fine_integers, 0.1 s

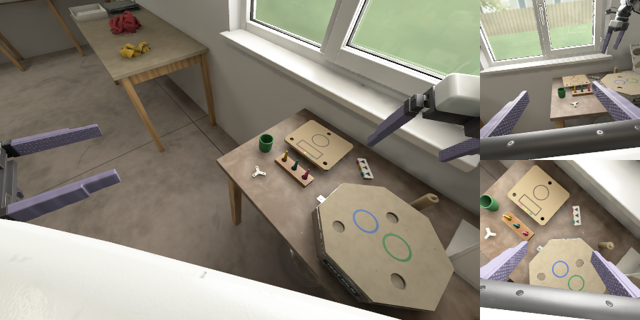R 465 -278 286, 30 -3 -95, -9 -100 0, 128. L 288 306 324, 75 -64 -18, -64 -77 3, 128. Base. Camera 143 16 571, 59 13 -80, 22 -98 0
46525,-27781,28566,30863,-1451,4783,12800,28784,30564,32359,19963,-7018,16447,12800,0,0,0

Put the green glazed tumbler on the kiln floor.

46422,-27865,28548,30859,-1460,4789,12800,28730,30584,32411,19964,-7015,16464,12800,-8,-2,-1072
